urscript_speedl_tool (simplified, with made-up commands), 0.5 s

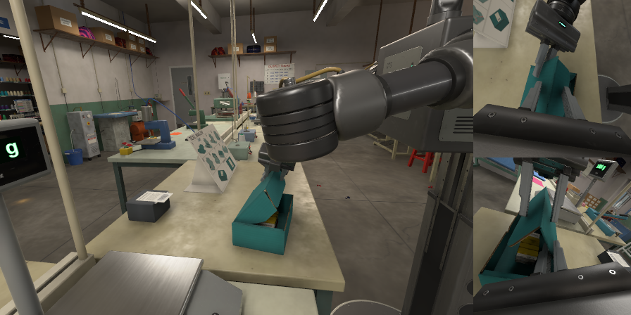R 95 311 765, -47 29 -83, -76 -62 21, 7. L 120 274 715, 1 82 57, 93 20 -30, 40. Base. Camera 454, -1 28 96, 100 3 0

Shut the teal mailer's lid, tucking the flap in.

right: speedl(in_tool([-0.002, -0.024, 0.001, -0.10, -0.01, -0.28]), a=5)
right: rq_move(240)
left: speedl(in_tool([-0.010, 0.032, 0.016, 0.22, -0.01, 0.14]), a=5)
left: rq_move(170)
set_base([0.000, 0.000, 0.000])
